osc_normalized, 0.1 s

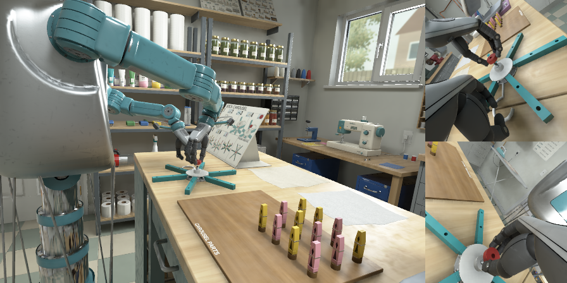R 434 -116 71, 1 0 -100, -97 -25 -1, 24, tips 16 28 126, 22 67 127, 3 67 127. L 462 16 30, 0 -1 -100, -23 97 -1, 6, tips 18 -32 107, 18 -62 107, 6 -43 75. Base. Camera -95 -855 316, 62 76 -19, 78 -62 5

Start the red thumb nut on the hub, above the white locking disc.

[0.006, 0.003, -0.016, 0.005, -0.004, 0.008, 0.81, 0.000, 0.000, 0.000, 0.000, 0.000, 0.000, 0.000, 0.000, 0.000, -0.001, 0.005, -0.046, 0.004, 0.005, 0.000, 0.88, 0.000, 0.000, 0.000, 0.000, 0.000, 0.000, 0.000, 0.000, 0.000, 0.000, 0.000, 0.000]
